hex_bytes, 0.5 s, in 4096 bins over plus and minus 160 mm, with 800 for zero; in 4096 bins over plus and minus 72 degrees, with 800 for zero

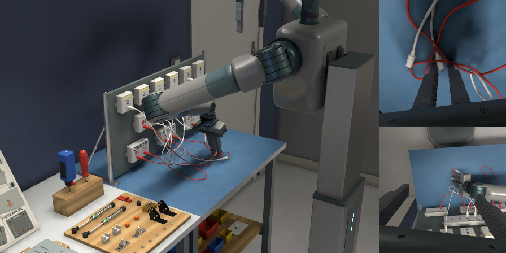R 240 442 2103, -1 100 1, -71 0 -71, 128. L 111 990 2103, 21 93 30, -82 1 57, 19. Base. Camera 1909, 0 38 92, 100 1 0

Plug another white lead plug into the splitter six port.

80080080080080080000076D7FB833800800800FFF800800800
